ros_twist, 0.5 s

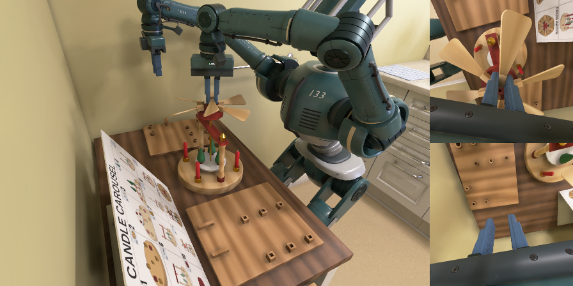R 510 -314 1114, 0 1 -100, 0 100 1, 24. L 421 -43 1102, 0 1 -100, 90 -44 -1, 11. Base. Camera 699 553 1388, -37 -75 -55, -90 43 2

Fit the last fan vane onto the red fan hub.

right_twist: {linear: {x: 0.000, y: 0.000, z: 0.000}, angular: {x: 0.00, y: 0.00, z: 0.00}}
right_gripper: {position: 0.024}
left_twist: {linear: {x: 0.005, y: -0.008, z: -0.016}, angular: {x: 0.00, y: 0.00, z: 0.00}}
left_gripper: {position: 0.007}
cmd_vel: {linear: {x: 0.000, y: 0.000}, angular: {z: 0.000}}
